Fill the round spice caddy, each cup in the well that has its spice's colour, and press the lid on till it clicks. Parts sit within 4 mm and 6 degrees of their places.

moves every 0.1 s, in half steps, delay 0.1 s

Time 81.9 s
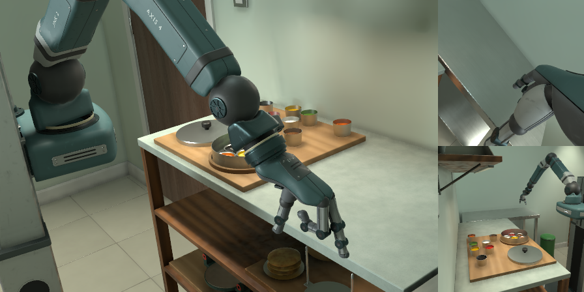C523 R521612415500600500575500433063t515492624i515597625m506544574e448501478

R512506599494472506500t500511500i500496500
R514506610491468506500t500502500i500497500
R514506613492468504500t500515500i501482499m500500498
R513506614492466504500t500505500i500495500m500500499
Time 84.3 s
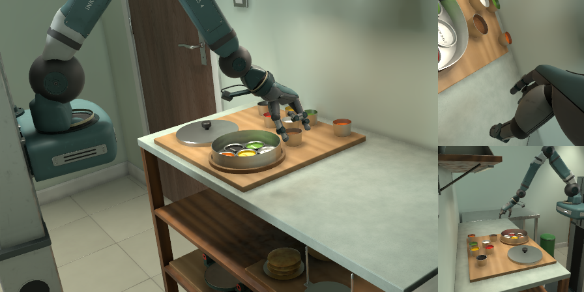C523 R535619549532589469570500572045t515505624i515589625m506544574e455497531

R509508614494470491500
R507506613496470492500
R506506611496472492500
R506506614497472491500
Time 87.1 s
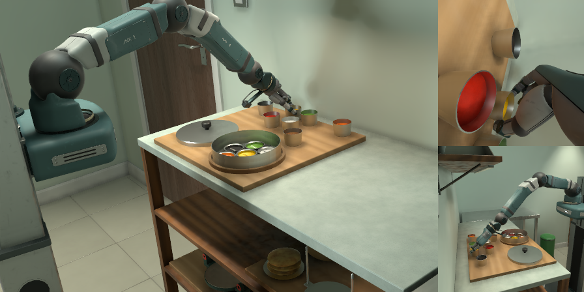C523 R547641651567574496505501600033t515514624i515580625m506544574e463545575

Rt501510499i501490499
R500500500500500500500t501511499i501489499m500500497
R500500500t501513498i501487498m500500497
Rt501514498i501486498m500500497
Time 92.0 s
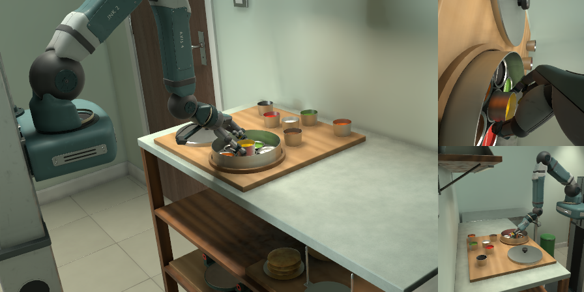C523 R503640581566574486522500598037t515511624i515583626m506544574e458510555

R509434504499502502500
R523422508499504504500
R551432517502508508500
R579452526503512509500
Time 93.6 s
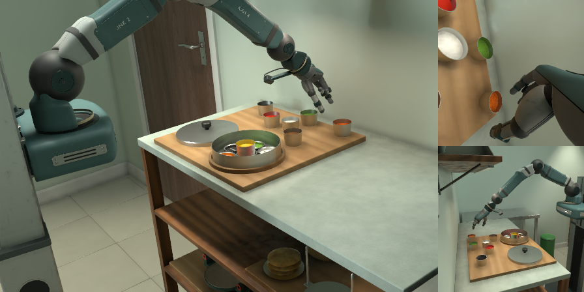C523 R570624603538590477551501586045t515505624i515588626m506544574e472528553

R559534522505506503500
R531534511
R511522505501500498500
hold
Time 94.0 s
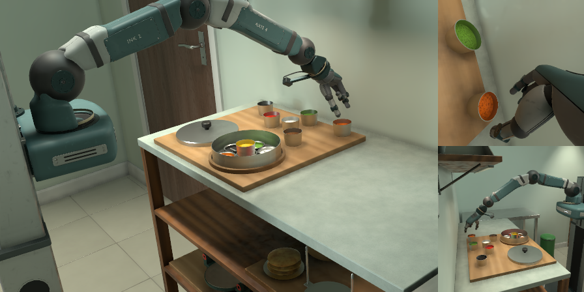C523 R578630606535591477554500584045t515505624i515588626m506544574e477542555

hold
R500500500
R500504500
R500522500
R500540500t501506500i500496500
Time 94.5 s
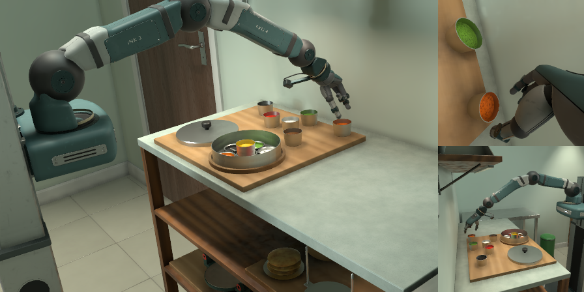C523 R578631607536591477554500584045t515505624i515588626m506544574e477543555

R500550500t501512500i500490500
R500546500t500512500i500490500
R500528500t500511500i500490500
Rt500501500i500498500
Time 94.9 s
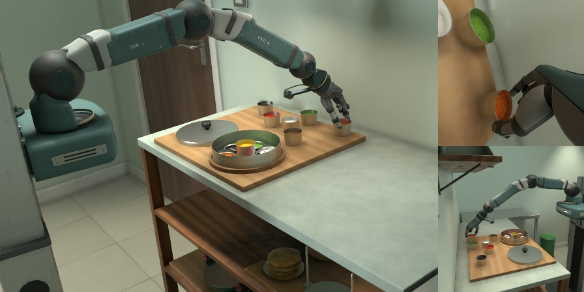C523 R578641607536591477554500584032t515515625i515580626m506544574e479549556

Rt501507499i501491499m500500498
Rt502515497i502484497m500500497
Rt502517497i502483497m500500497
Rt502521496i502479496m500500497
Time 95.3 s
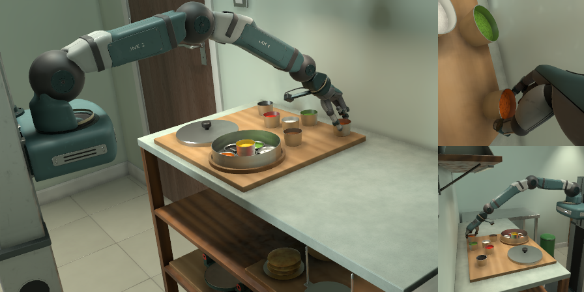C523 R578641607536591477554500584029t515516624i515578625m506544572e479549556

R500496500t501521496m500500497
R500480500m500500497
R500456500m500500497
R495428497
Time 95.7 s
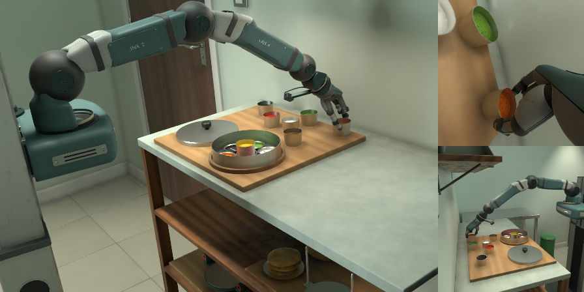C523 R578638607536591477554500584029t515516624i515577625m506544568e478546556

R486410496m500500497
R458420487
R426444478500498500500m500500497
R406470472
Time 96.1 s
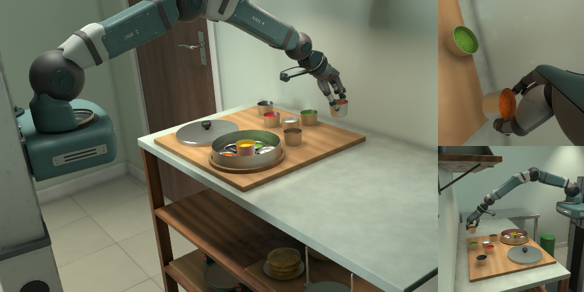C523 R572622605536591478553499585029t515516624i515577625m506544565e472527553

R398490469499496502500
R397502468499496502500m500501499
R397502468499496502500
R394502468499496502500
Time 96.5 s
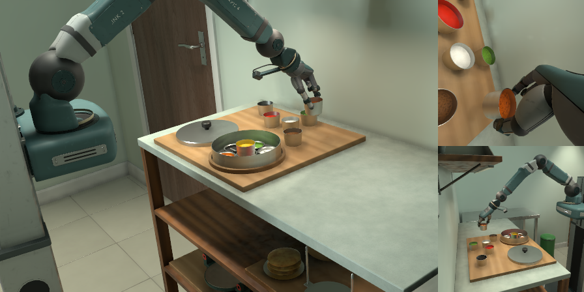C523 R551620599537590479551499586029t515516624i515577625m506544563e462510550

R394502468499496502500
R394502468499496502500
R397502468499494502500
R394502468499494502500
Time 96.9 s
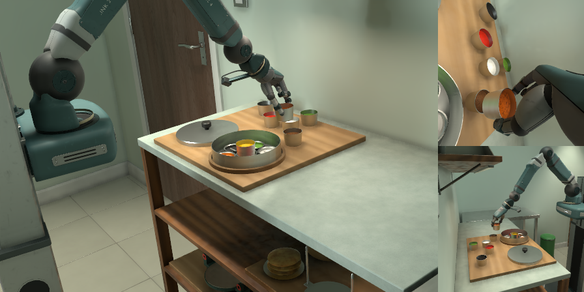C523 R529620592538590480548499588029t515516624i515577625m506545563e452500546

R396504470499494502500
R396504470499494502500
R397504468499492502500
R398510469500492500500
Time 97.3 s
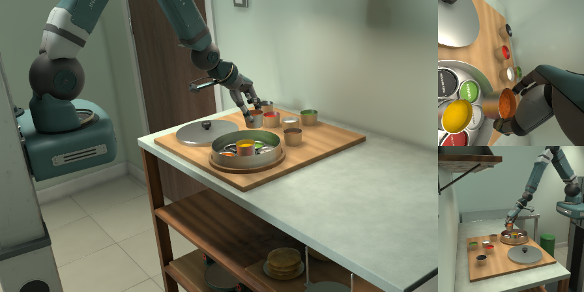C523 R507620585538591482543500590029t515516624i515577625m506545563e442493543

R406520472500492500500
R433532482499494502500
R465536491
R487526498
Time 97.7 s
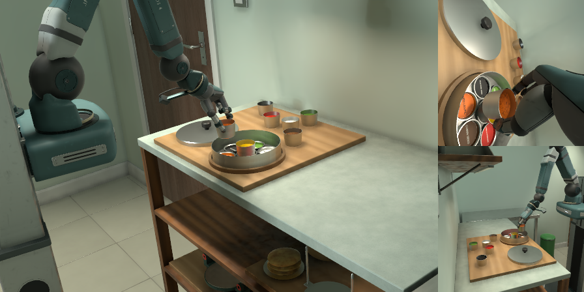C523 R490625580539590484539500592029t515516624i515577625m506545563e441493545

R496510499
R498500499500500500500
hold
R500502500
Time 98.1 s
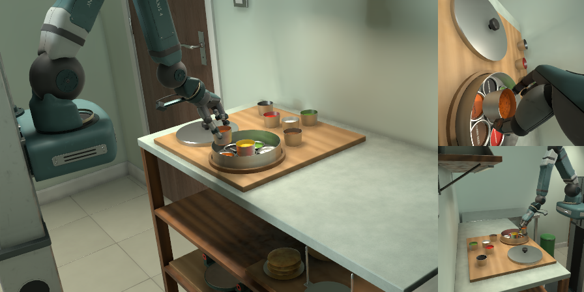C523 R489628580539591484539500592029t515516624i515577625m506545563e442493546

R501518498
R501534498
R501544498
R501546498
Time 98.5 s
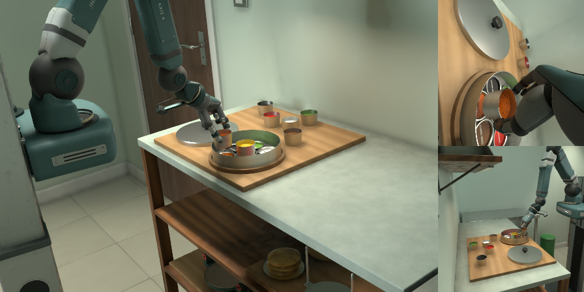C523 R489632580539591484539500592029t515516624i515577625m506545563e447498549

R501540498
R500530500t501515498i502484498
R500516500t500505500i500495500
Rt500499500i500501500
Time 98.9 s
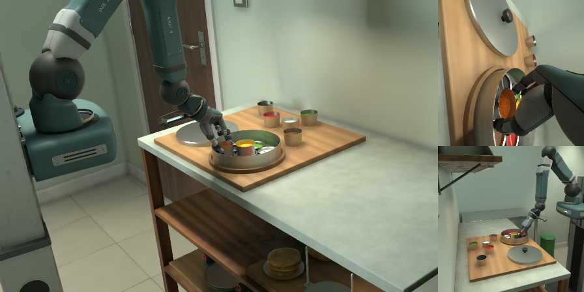C523 R489640579539591483539500592030t515516624i515578626m506545563e452503553

Rt500497500i500503500
Rt500496500i500504500
hold
Rt501497500
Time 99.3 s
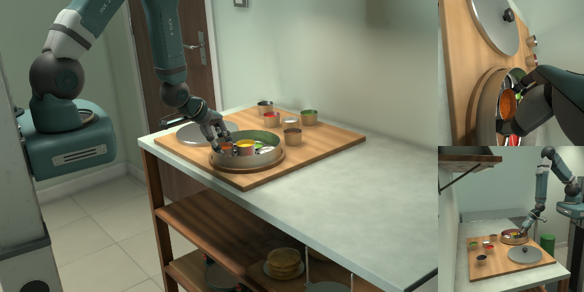C523 R489640579539591483539500592034t515513624i515581626m506545563e452504553

Rt501497500
hold
Rt501497500
hold
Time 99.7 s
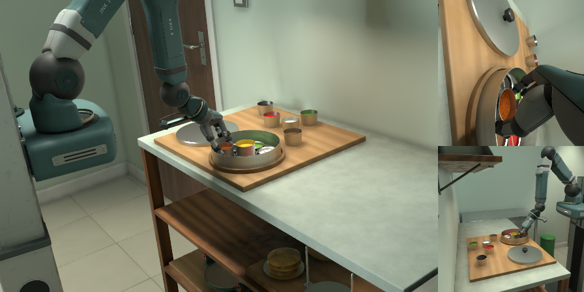C523 R489640579539591483539500592037t515511624i515582626m506545563e452504553

hold
hold
R500478500
R500458500502502501500t501492500i500506500m500499503
R503448499511510502500t500494500m500499507
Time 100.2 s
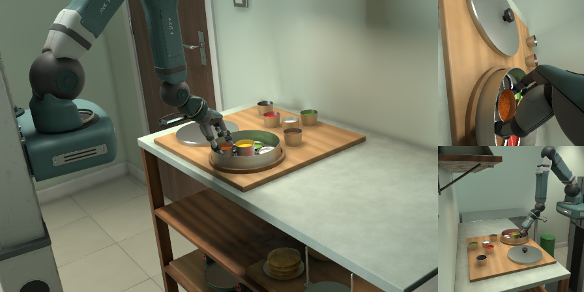C523 R489637580539591484539500592039t516510624i515583626m506545563e449500551

R507450500519520503500t499497500m500498507
R519458503524526504500m500500506
R527466506526526505500m500500505
R537472510527526503500
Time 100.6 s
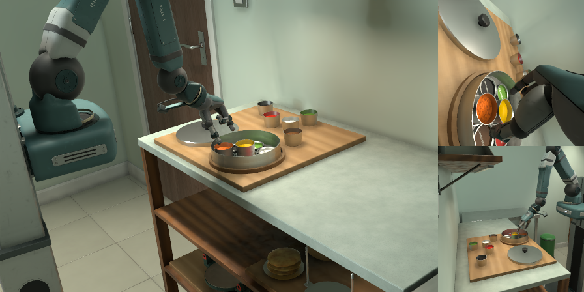C523 R492628580535593491552489585045t515505624i515588626m506543571e444495546

R542480513529526503500
R548488515529526503500m500500501
R552492515528526504500
R558496517527526506500
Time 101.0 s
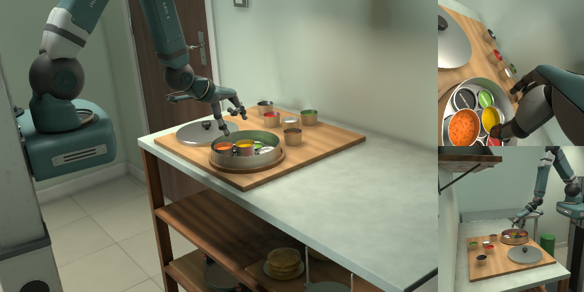C523 R500624584532595504568474569045t515505624i515588626m506543574e448496545

R562500519528526509500
R564502519526526512500
R566502520523526515500
R565500521520526520500
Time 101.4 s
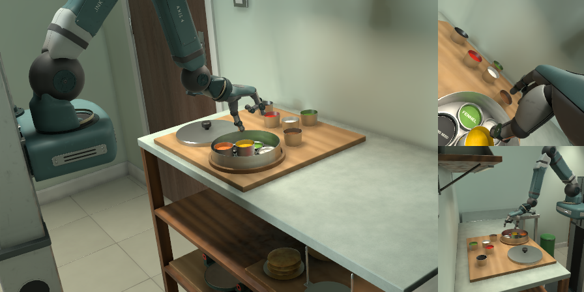C523 R514624589526595517581469549045t515505624i515588626m506543574e453501546

R562502519518524524500
R558500517516524523500
R555502515515524524500
R552504515515526524500
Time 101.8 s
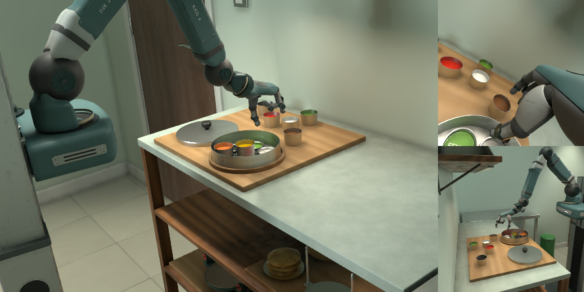C523 R526624593513596526593479529045t515505624i515588626m506543574e457504547

R549508513515526524500
R544510513515526524500
R541514510513526523500
R533522508509518515500
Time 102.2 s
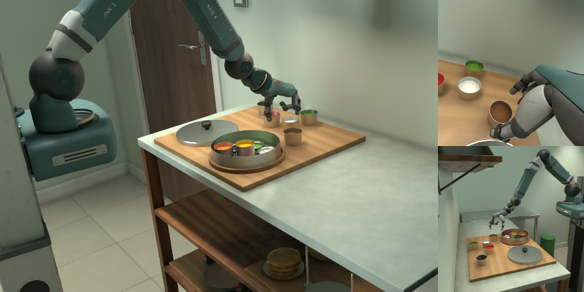C523 R535626597501594535599495509045t515505624i515588626m506543574e462509548

R523526505506510506500
R511518502
R504506501
hold
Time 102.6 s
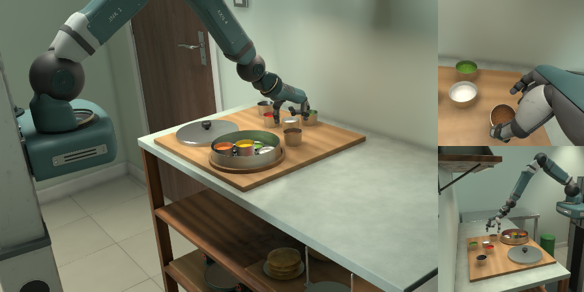C523 R539630598499592538600500502045t515505624i515588626m506543574e464513549

hold
R499520497
R499540497t500506500i500496500
R501550498t500512500i500490500
